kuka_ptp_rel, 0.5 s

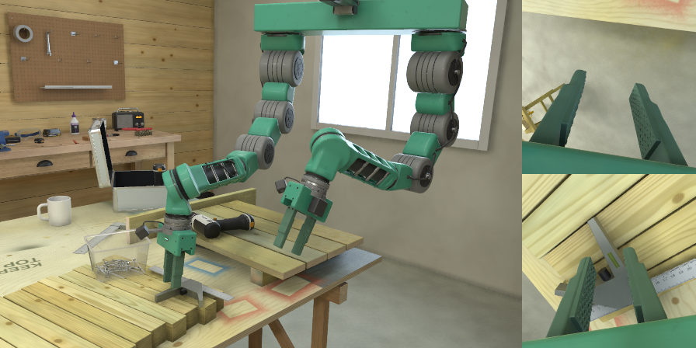R joints -2 17 25 51 30 -102 -119, 592 -222 74, 14 -2 -99, -45 -89 -4, 32. L joints -19 -12 42 81 33 -100 116, 522 41 195, 43 -19 -88, -80 36 -47, 50. Torso joints 426. Base. Camera 1405 429 571, -87 -45 -21, -47 88 3

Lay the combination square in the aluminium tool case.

R: PTP_REL {A1 -0.12, A2 0.15, A3 -0.65, A4 0.34, A5 -0.28, A6 0.26, A7 -12.56}
R: GRIP(29.0)
